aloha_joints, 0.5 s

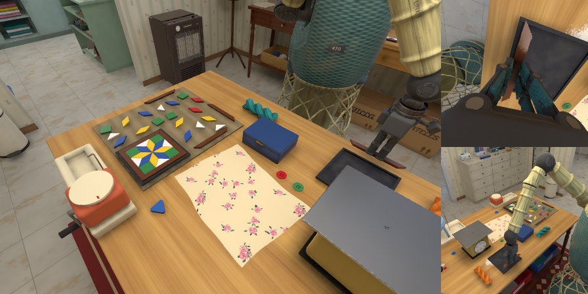R joints 133 -11 44 108 -42 -38 9, 560 195 80, 0 -1 -100, 92 -40 0, 17. Torso joints 604. Base. Camera 1185 -67 577, -64 -29 -71, -40 92 -1
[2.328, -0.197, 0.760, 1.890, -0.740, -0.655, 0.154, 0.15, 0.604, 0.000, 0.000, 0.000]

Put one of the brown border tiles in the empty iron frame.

[2.302, -0.208, 0.740, 1.887, -0.754, -0.619, 0.150, 0.10, 0.603, 0.000, 0.000, 0.000]
